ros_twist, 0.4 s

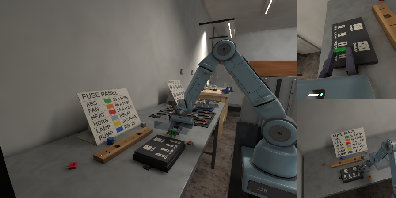R 247 -405 80, 92 -2 -40, -3 -100 0, 27. Base. Camera 842 -182 323, -85 -49 -16, -50 86 2

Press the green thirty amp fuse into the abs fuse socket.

twist: {linear: {x: 0.001, y: 0.000, z: -0.006}, angular: {x: 0.00, y: 0.00, z: 0.00}}
gripper: {position: 0.000}
cmd_vel: {linear: {x: 0.000, y: 0.000}, angular: {z: 0.000}}
